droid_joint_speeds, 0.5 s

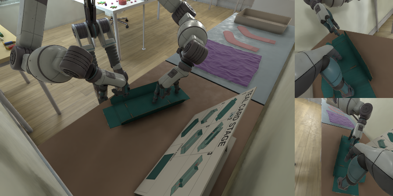R joints 44 32 -19 103 68 -90 -38, 623 -187 75, -13 0 -99, 33 94 -5, 44, tips 21 14 151, 22 102 153, 8 54 93. L joints 68 30 -58 82 83 -70 -58, 706 48 16, 1 2 -100, 7 100 2, 82, tips 23 10 151, 21 -131 152, 9 -54 93. Torso joints 495. Base. Camera 1136 -378 596, -57 41 -71, 57 82 2

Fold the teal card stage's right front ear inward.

[-0.36, 0.21, 0.25, 0.30, 0.16, 0.09, -0.18, 0.59, 0.001, -0.004, 0.000, -0.001, 0.009, 0.001, 0.000, 0.000, 0.000, 0.00, 0.00, 0.00, 0.00, 0.00, 0.00, 0.00, 0.44, 0.000, 0.000, 0.000, 0.000, 0.000, 0.000, 0.000, 0.000, 0.000, 0.000, 0.000, 0.000, 0.000]
